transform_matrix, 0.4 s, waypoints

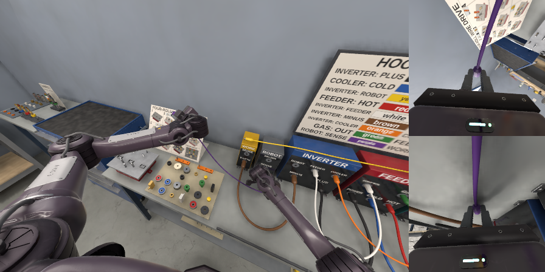R 566 -232 907, 5 -66 -75, 100 6 1, 17. L 620 330 1255, 58 77 -26, -76 40 -51, 17. Base. Camera 139 28 1608, 71 24 -66, 32 -95 0
right matrix: -0.041 0.998 0.051 0.566 0.748 0.065 -0.660 -0.232 -0.662 0.011 -0.749 0.907; gripper: 0.017
left matrix: 0.286 -0.760 0.584 0.620 -0.496 0.404 0.769 0.330 -0.820 -0.510 -0.261 1.255; gripper: 0.017
base: 0.000 0.000 0.000

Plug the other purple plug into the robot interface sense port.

right matrix: -0.208 0.904 0.373 0.582 0.720 0.400 -0.568 -0.222 -0.662 0.150 -0.734 1.061; gripper: 0.000
left matrix: -0.092 -0.724 0.684 0.575 -0.526 0.618 0.584 0.312 -0.845 -0.306 -0.438 1.252; gripper: 0.000
